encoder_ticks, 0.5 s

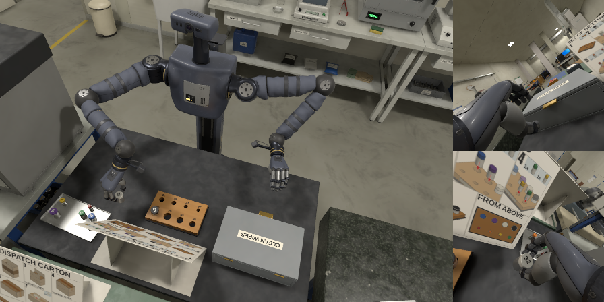R joints 85 38 -94 99 -132 80 -93, 612 -179 916, 0 0 -100, 94 -35 0, 24, tips 15 25 124, 24 64 126, 6 62 125, -10 43 56, -22 42 51. L joints 39 109 -91 138 -54 -60 137, 397 439 957, 70 15 -70, -68 -15 -72, 50, tips 15 -15 124, 21 -79 126, 4 -79 125, -12 -80 122, -27 -82 110. Torso joints 670. Base. Camera 1116 363 2005, -62 -12 -77, -27 96 6
3018,2486,978,3172,545,2954,990,24,15,25,124,24,64,126,6,62,125,-10,43,56,-22,42,51,2489,3289,1010,3621,1437,1369,3610,50,15,-15,124,21,-79,126,4,-79,125,-12,-80,122,-27,-82,110,670,0,0,2048

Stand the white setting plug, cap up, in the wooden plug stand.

3015,2348,979,3130,544,2970,998,9,18,50,116,21,50,121,6,51,120,-11,44,56,-22,42,51,2489,3290,1009,3621,1436,1369,3611,49,15,-15,124,21,-79,126,4,-79,125,-12,-80,122,-27,-82,110,670,0,0,2048
